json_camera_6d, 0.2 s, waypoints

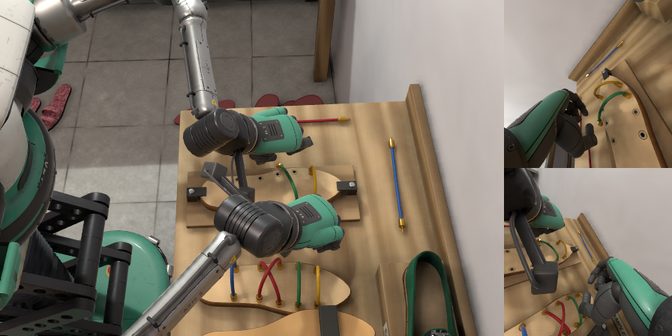R 76 108 900, 3 54 84, 80 -52 30, 7, tips 17 31 107, 18 64 108, 6 44 74, -10 40 67, -21 39 60. L 50 -23 1055, 3 23 97, -95 31 -5, 7, tips 18 -31 106, 18 -63 108, 6 -44 74, -10 -40 66, -21 -39 60. Base. Camera 1813, -3 -54 -84
{"right": {"position": [0.076, 0.108, 0.900], "rotation": [-0.601, -0.661, 0.450, 0.798, -0.520, 0.303], "gripper": 0.007, "thumb": [0.017, 0.031, 0.107], "index": [0.018, 0.064, 0.108], "middle": [0.006, 0.044, 0.074], "ring": [-0.010, 0.040, 0.067], "little": [-0.021, 0.039, 0.060]}, "left": {"position": [0.050, -0.023, 1.055], "rotation": [0.308, 0.924, -0.227, -0.951, 0.305, -0.046], "gripper": 0.007, "thumb": [0.018, -0.031, 0.106], "index": [0.018, -0.063, 0.108], "middle": [0.006, -0.044, 0.074], "ring": [-0.010, -0.040, 0.066], "little": [-0.021, -0.039, 0.060]}, "base": [0.000, 0.000, 0.000]}

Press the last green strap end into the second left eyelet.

{"right": {"position": [0.076, 0.109, 0.900], "rotation": [-0.601, -0.661, 0.449, 0.799, -0.519, 0.304], "gripper": 0.007, "thumb": [0.017, 0.031, 0.107], "index": [0.017, 0.063, 0.108], "middle": [0.006, 0.044, 0.074], "ring": [-0.010, 0.040, 0.067], "little": [-0.021, 0.039, 0.060]}, "left": {"position": [0.048, -0.023, 1.056], "rotation": [0.303, 0.926, -0.226, -0.953, 0.298, -0.056], "gripper": 0.007, "thumb": [0.018, -0.030, 0.106], "index": [0.017, -0.062, 0.108], "middle": [0.006, -0.044, 0.074], "ring": [-0.010, -0.040, 0.066], "little": [-0.021, -0.040, 0.059]}, "base": [0.000, 0.000, 0.000]}
